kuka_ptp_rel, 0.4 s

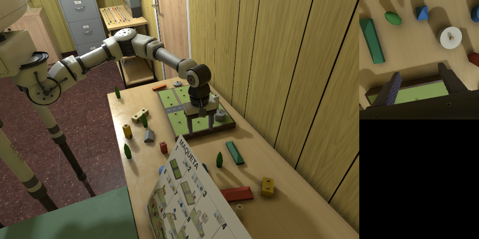R joints -32 101 98 90 77 80 27, 787 -133 107, 1 -4 -100, -99 -11 0, 70. Torso joints 608. Base. Camera 646 -781 686, 8 78 -62, 98 -16 -8

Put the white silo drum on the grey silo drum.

PTP_REL {A1 2.19, A2 0.28, A3 2.67, A4 11.44, A5 3.35, A6 -2.68, A7 -13.18}
